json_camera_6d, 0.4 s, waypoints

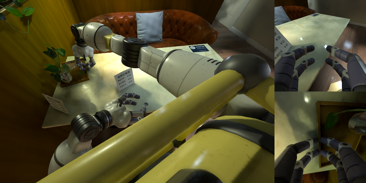R -478 -232 975, -29 51 81, -89 16 -42, 3, tips 29 -18 233, 29 11 234, -29 12 234, -29 -16 234. L 13 82 668, 65 -17 74, 67 61 -44, 45, tips 29 36 235, 29 -36 234, -29 -36 234, -29 36 234. Camera 687, 0 -58 -81
{"right": {"position": [-0.478, -0.232, 0.975], "rotation": [0.344, 0.843, -0.413, -0.892, 0.155, -0.425], "gripper": 0.003, "thumb": [0.029, -0.018, 0.233], "index": [0.029, 0.011, 0.234], "middle": [-0.029, 0.012, 0.234], "ring": [-0.029, -0.016, 0.234]}, "left": {"position": [0.013, 0.082, 0.668], "rotation": [0.375, -0.776, -0.507, 0.665, 0.606, -0.437], "gripper": 0.045, "thumb": [0.029, 0.036, 0.235], "index": [0.029, -0.036, 0.234], "middle": [-0.029, -0.036, 0.234], "ring": [-0.029, 0.036, 0.234]}}

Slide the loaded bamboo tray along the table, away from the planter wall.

{"right": {"position": [-0.469, -0.225, 0.972], "rotation": [0.270, 0.867, -0.419, -0.916, 0.097, -0.389], "gripper": 0.000, "thumb": [0.029, 0.002, 0.224], "index": [0.029, -0.017, 0.220], "middle": [-0.029, -0.019, 0.218], "ring": [-0.029, 0.016, 0.218]}, "left": {"position": [0.011, 0.082, 0.668], "rotation": [0.374, -0.777, -0.506, 0.665, 0.605, -0.437], "gripper": 0.046, "thumb": [0.029, 0.036, 0.235], "index": [0.029, -0.036, 0.235], "middle": [-0.029, -0.036, 0.235], "ring": [-0.029, 0.036, 0.235]}}
